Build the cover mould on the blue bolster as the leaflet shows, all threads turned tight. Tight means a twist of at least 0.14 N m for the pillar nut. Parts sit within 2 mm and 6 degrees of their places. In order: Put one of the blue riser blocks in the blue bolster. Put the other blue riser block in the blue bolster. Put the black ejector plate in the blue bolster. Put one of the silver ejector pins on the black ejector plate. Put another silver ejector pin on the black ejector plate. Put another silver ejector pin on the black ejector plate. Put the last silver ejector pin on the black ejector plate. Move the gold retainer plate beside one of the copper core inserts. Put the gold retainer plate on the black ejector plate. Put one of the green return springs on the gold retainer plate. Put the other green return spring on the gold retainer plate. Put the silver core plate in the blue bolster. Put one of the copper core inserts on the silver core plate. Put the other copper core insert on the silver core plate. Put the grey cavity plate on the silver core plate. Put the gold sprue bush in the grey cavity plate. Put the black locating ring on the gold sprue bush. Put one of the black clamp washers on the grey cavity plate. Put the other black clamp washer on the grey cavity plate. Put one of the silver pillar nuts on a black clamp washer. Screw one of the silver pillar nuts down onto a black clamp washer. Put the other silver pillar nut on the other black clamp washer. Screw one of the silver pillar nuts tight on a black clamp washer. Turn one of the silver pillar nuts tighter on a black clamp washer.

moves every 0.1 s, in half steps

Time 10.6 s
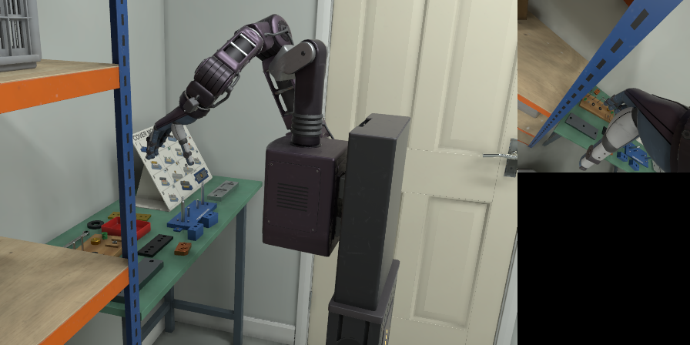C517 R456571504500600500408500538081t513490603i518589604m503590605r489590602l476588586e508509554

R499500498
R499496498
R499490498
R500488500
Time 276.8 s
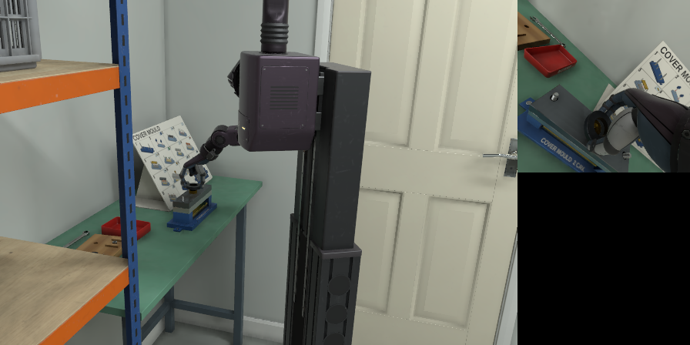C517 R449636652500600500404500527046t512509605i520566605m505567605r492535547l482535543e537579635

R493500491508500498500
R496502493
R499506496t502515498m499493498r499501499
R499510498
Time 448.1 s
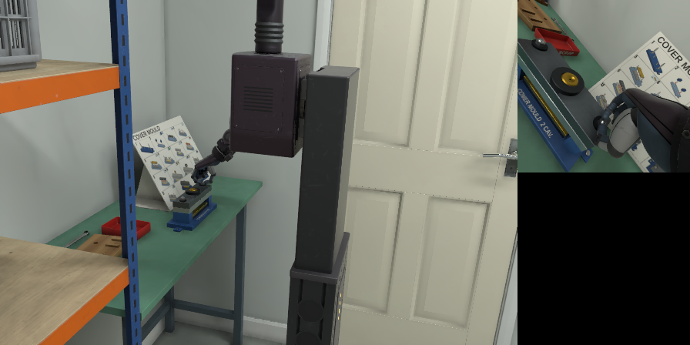C517 R455643673493600500400493501002t513529590i515550592m505537555r492533550l483534545e533574643

R499512498500540500500m500501498r500501498l500500498
R499512498500538500500
R499510498500524500500
hold
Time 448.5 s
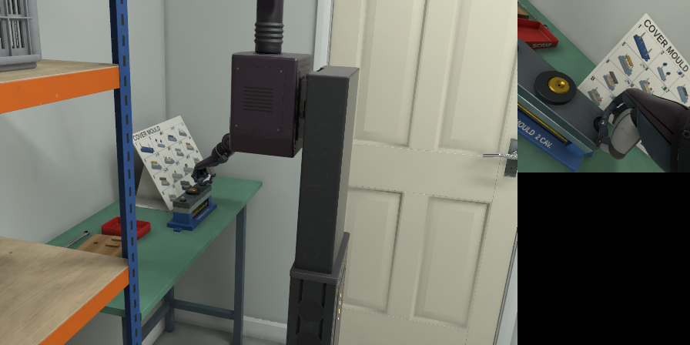C517 R455643673493600502404493528003t510528590i516550592m505538553r492534548l482534543e536573643

hold
Rt509526481r500501499l500501500
Rt507521487i504479485
Rt503508497i501492496r499500500
Rt500499500i500501500r500499501l500499500
Rt500497500i500503500
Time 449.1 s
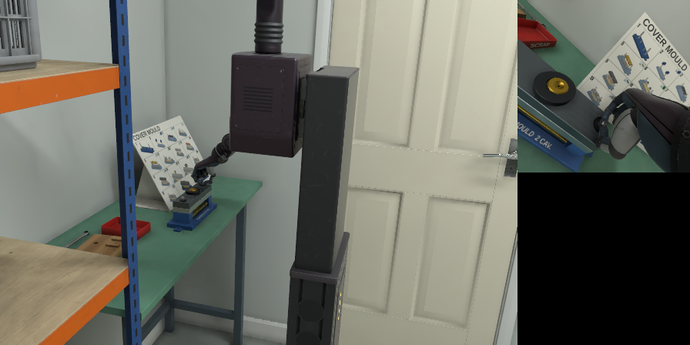C517 R455643673493600502405493529003t510528590i516549592m505538553r491535547l482535543e536573643

Rt500495500i500505500
Ri499505501
R499506498499502498500
R499500498498500492500t500496501i499504502
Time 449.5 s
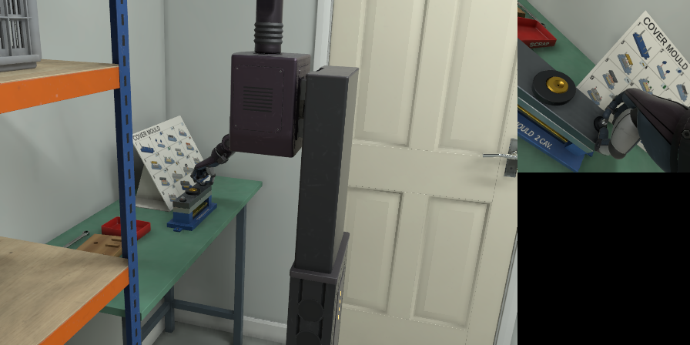C517 R455643673494600502405493530008t510525588i515552590m505538553r492534548l482534543e536574643

R499492498496500487500i499504502
R498492499497500488500t505499502m500499509r500500507l501499506
Rt505505500i501494498m500499508r500500506
Rt504515495i503485492m500500504r500501503l500500503
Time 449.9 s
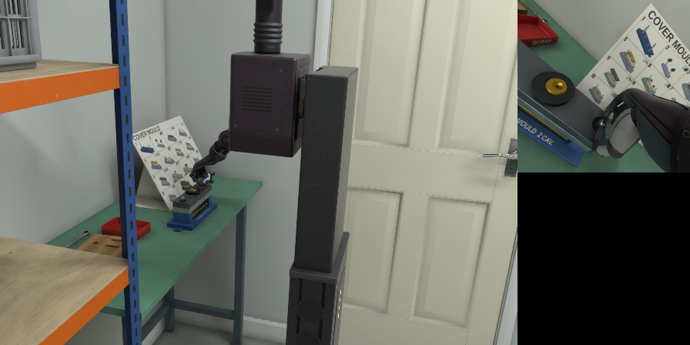C517 R455642673501600500404501530009t514523590i515554591m505536560r492534553l482532548e534572644

Rt501504499i500496498m500500502r500500502l500500502
Rt500497502i498505502m500500502
Ri498506503
Ri499505502l500500501
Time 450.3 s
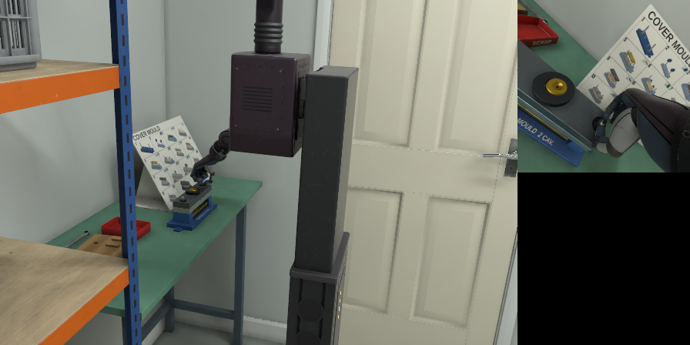C517 R455642673501600500404501530008t514525590i515554592m505536562r492534555l482532549e534572644

R499498496i500501500
hold
hold
hold
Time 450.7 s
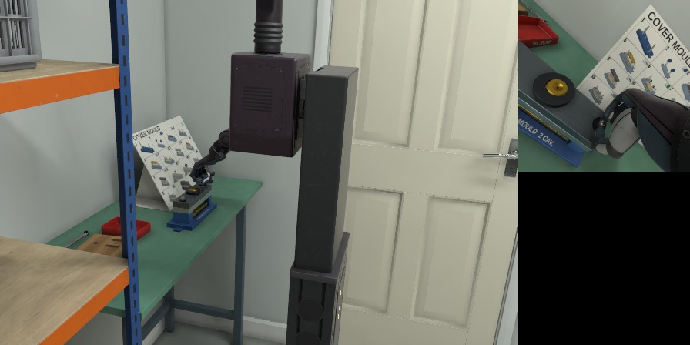C517 R455642673501600500404501530010t514524591i515555592m505537562r492534555l482532550e534572644

R499486498
R499474496t500501499
R497480490500492500500i500499500
R495492481500482500500t500501500
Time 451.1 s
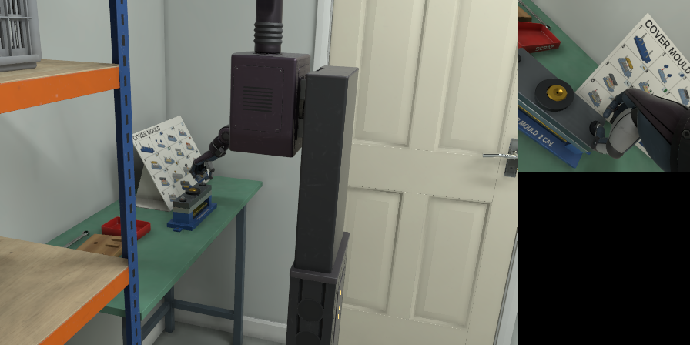C517 R455638672501600500404501527009t514524590i515555592m505537562r492534555l482532550e535569645

R492496471500474500500
R490496465500470500500
R488496464500468500500
R487496462500466500500
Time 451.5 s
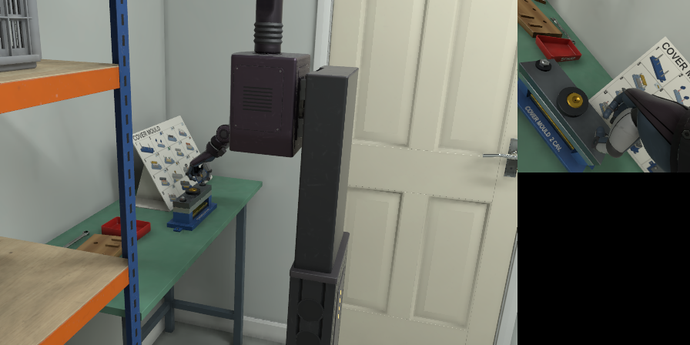C517 R453638665501600500400501503008t514525591i515554592m505537562r492534555l482532550e534567647

R489496461500466500500
R489496461498466501500
R489498461498466501500
R488496464500466500500
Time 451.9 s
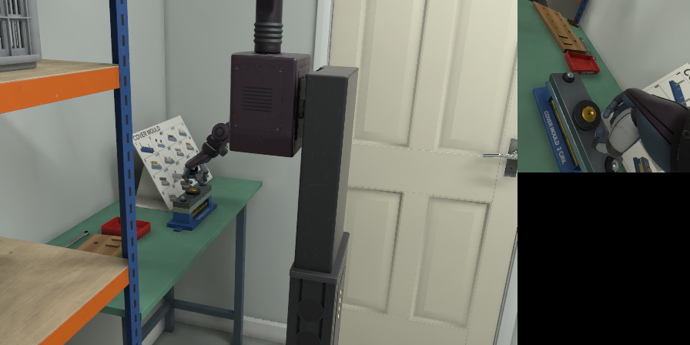C517 R450637657500600500403500477008t514525591i515554592m505537562r492534555l482532550e532568647

R490498463500466500500
R490498463500466500500
R490498463500466500500
R489500461500466500500
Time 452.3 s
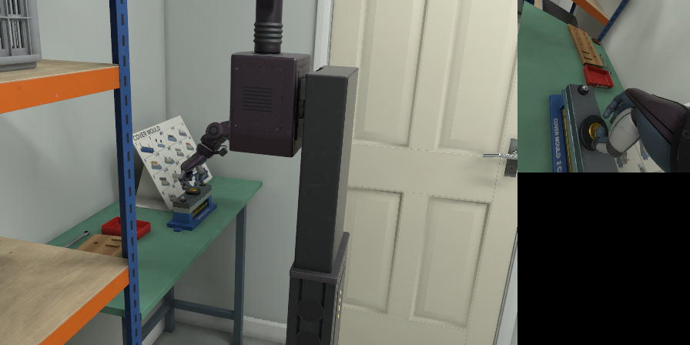C517 R448637649500600500412500452008t514525591i515554592m505537562r492534555l482532550e528571646

R488500464500466500500
R488498464498466501500
R490498463500466500500
R490498463500466500500
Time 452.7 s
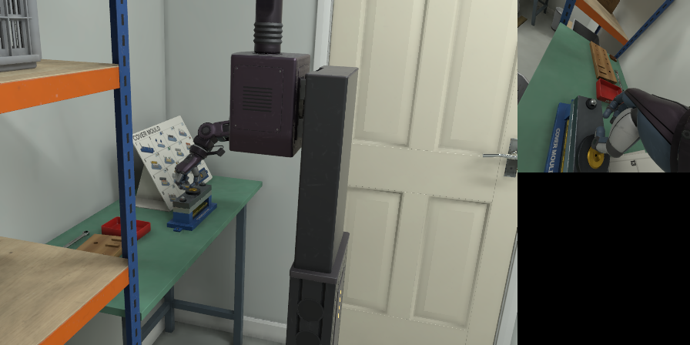C517 R446637641500600500427500431008t514525591i515554592m505537562r492534555l482532550e523575645

R490498463499468498500
R490500463499468498500
R490502465500468500500
R491502469500472500500
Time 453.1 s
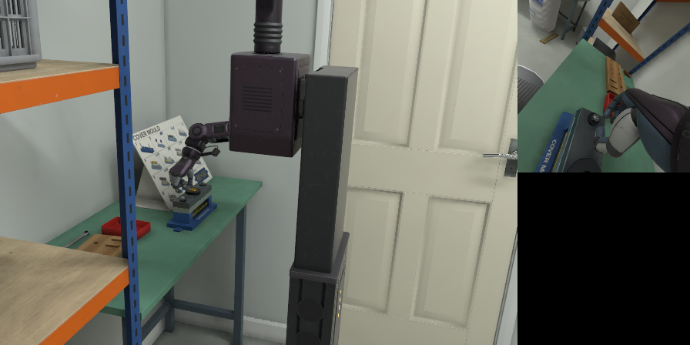C517 R443637634500600500446500416008t514525591i515554592m505537562r492534555l482532550e517578644

R493506475500480500500
R495512483500486500500
R497510490500492500500
hold
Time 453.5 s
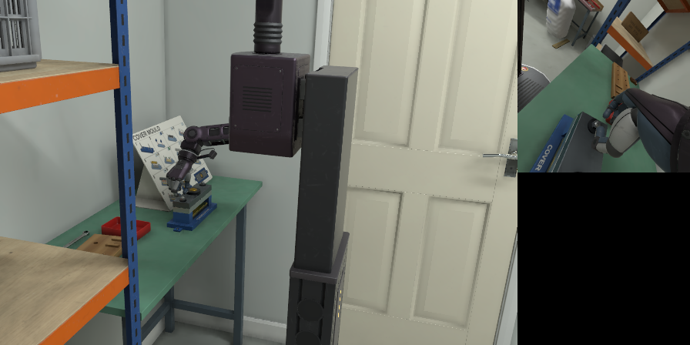C517 R442639631500600500454500411008t514525591i515554592m505537562r492534555l482532550e514580643

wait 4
R502500499
hold
hold
hold
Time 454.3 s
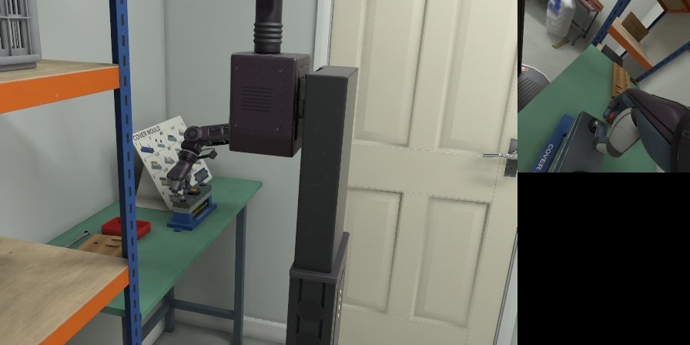C517 R443639631500600500454500411008t514525591i515554592m505537562r492534555l482532550e514580643

R501504498498500501500t500499500
R501508498494498502500
R501510498493498504500
R499510498495498504500
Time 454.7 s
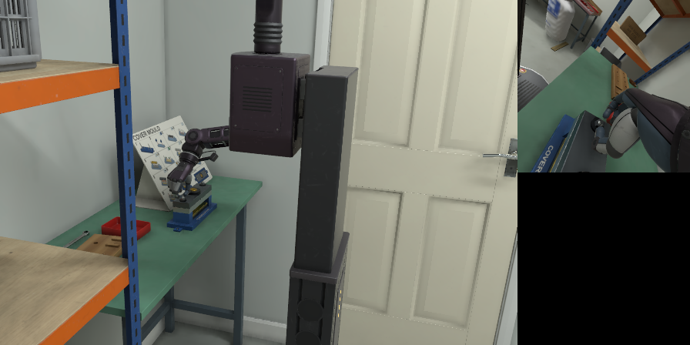C517 R443640631499600497455497411009t514524591i515554592m505537562r492534555l482532550e514581642

R501510498495496504500
R501508498
R501504498498500501500
R499502498498500501500
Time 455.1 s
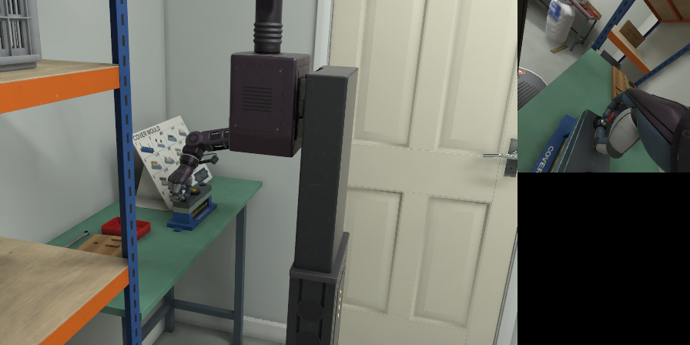C517 R443642631497600494456493410009t514524591i515554592m505537562r492534555l482532550e513582641

R499500498
Rt500505500i500495500
hold
Ri501495500
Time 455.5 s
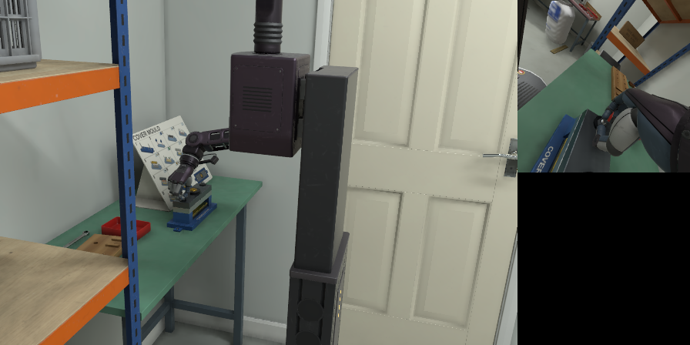C517 R443642631497600493457493410004t514528591i515551592m505537562r492534555l482532550e513582641

Ri500500499
Rt501503498i501494497
Rt502513492i503484490m500500498r500500498l500501498
Rt504522484i506477482m500500497l501500498
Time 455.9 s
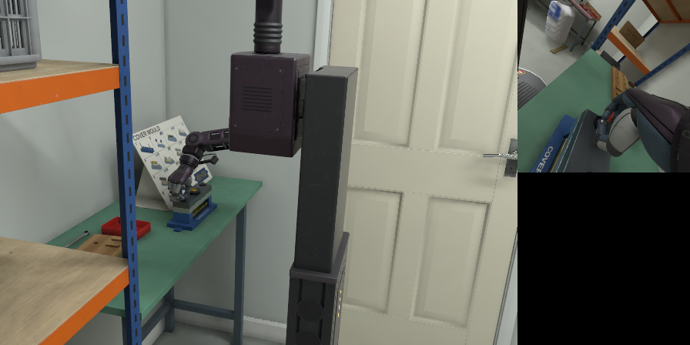C517 R443642631497600493457493410002t515528590i516550591m505537561r492534554l482533549e513582641

Rt504524482i506476480r500500497l501500498
Rt504526481i506475479m500500497l501500498
R502504499r500500498
R501510498500502500500m500500497r500500498l500500498
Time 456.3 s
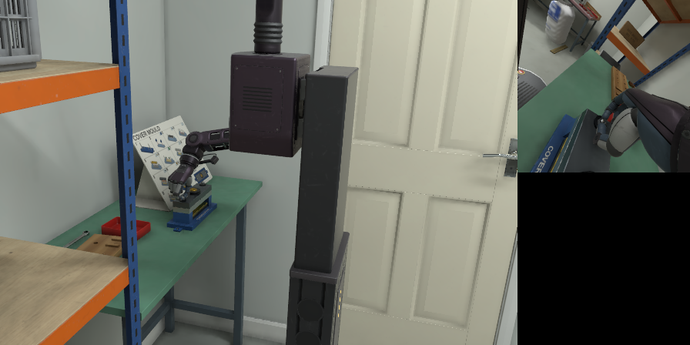C517 R443642631497600493457493410002t515529590i515550592m505537558r492534552l483533547e513582641

R501510498500516500500r500500498l500500498
R501510498500532500500
R502510499499538498500m500500498r499500498l500501498
R502510499499540498500
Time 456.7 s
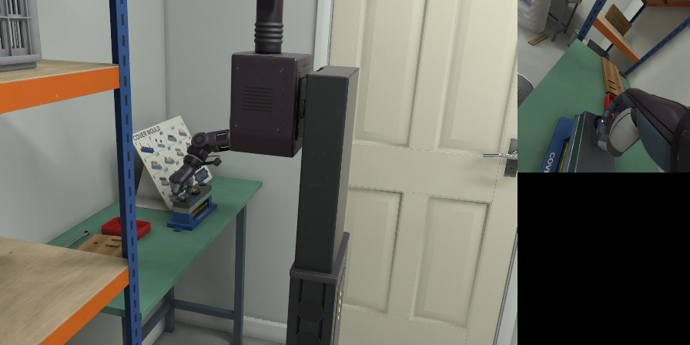C517 R443642631495600494437492422002t514529590i515551592m505537555r492534549l482534544e518582641

R499510498499540498500
R499510498500536500500m500501498r500501499l500501499
R499510498500522500500
hold
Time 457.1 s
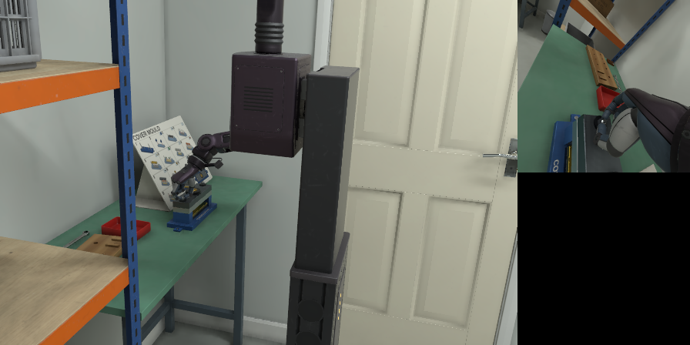C517 R443642631494600495423492437002t514529590i515550592m505538553r492534548l482535543e524581641

R499510498499502498500
Rr500501499
hold
R499510498500502500500
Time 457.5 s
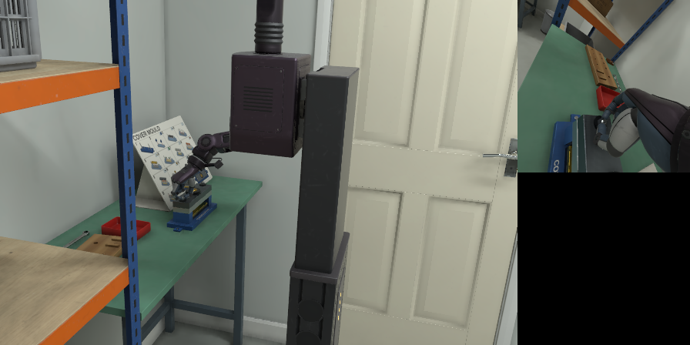C517 R443642631494600495422492438002t514529590i515550592m505538553r492535547l482535543e524581641

R499510498502516499500
R499510498501532498500
R499510498499538498500
R499510498499540498500
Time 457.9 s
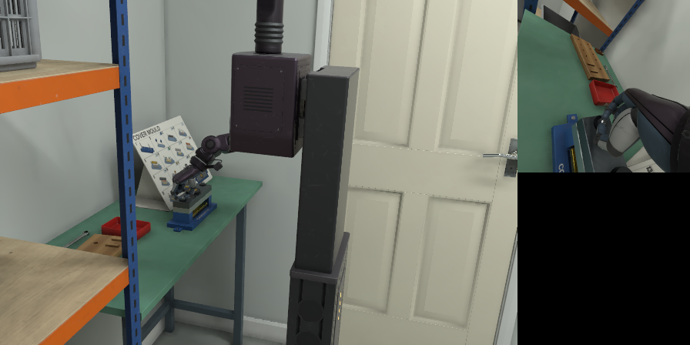C517 R443642631493600497410493457002t514529590i515550592m505538553r492535547l482535543e528580641

R499510498499540498500
R499510498500538500500
R499510498500524500500
hold
